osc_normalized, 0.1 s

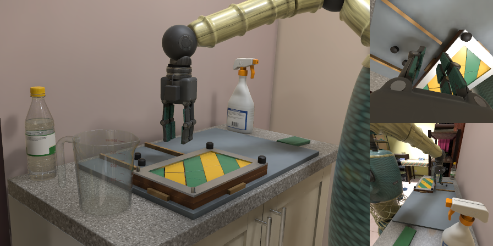R 593 154 92, -2 0 -100, -83 -55 2, 37. Camera -199 655 339, 81 -54 -23, -54 -84 3

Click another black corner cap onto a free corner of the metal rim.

[0.116, 0.088, -0.001, 0.003, 0.003, 0.048, 0.34]
